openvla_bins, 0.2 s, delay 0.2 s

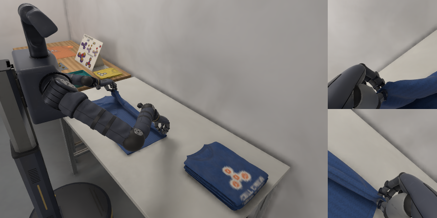R -23 133 1351, -4 85 52, 76 -31 57, 0, tips 18 47 121, 23 60 126, 4 55 124, -12 53 122, -28 54 109. L -369 -132 1643, 31 61 73, -69 68 -26, 0, tips 16 -47 121, 21 -61 125, 4 -59 125, -12 -55 122, -28 -57 109. Base. Camera 876, 5 -85 -52

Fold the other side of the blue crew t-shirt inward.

125 132 128 130 130 126 0 128 128 128 128 128 128 128 128 128 128 128 128 128 128 128 118 139 126 133 131 125 0 128 128 128 128 128 128 128 128 128 128 128 128 128 128 128 128 128 128
